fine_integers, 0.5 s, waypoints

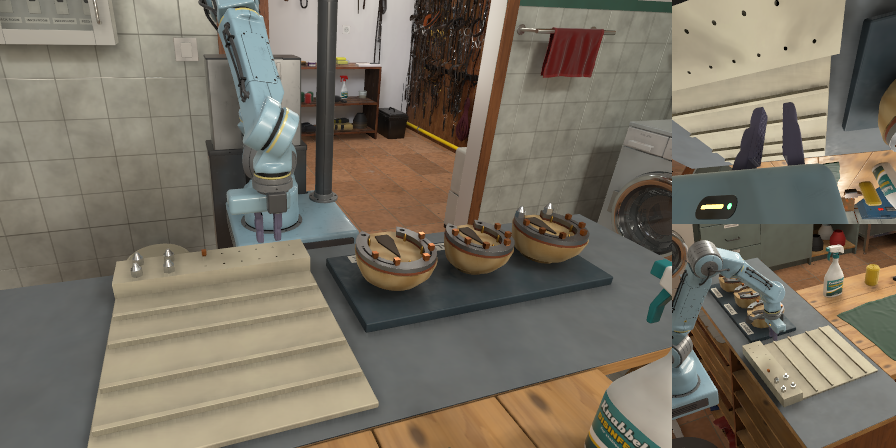R 443 -65 113, 0 0 -100, 0 100 0, 20. Base. Camera 1159 -196 486, -85 30 -44, 31 95 3
44308,-6501,11311,-39,31389,-5,1982,0,0,0

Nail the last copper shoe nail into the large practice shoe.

36675,-17641,8625,-42,31401,-35,1982,-1,-13,0
